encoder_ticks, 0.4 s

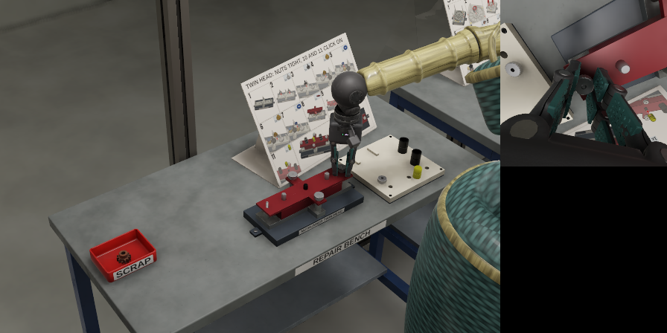R joints 117 54 63 123 -79 -78 114, 609 -216 90, 0 0 -100, 76 65 0, 20. Torso joints 611. Base. Camera -318 967 1211, 59 -54 -60, -68 -73 0
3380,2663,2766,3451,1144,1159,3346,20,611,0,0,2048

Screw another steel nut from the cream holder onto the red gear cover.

3397,2658,2748,3452,1153,1168,3778,0,612,0,0,2048
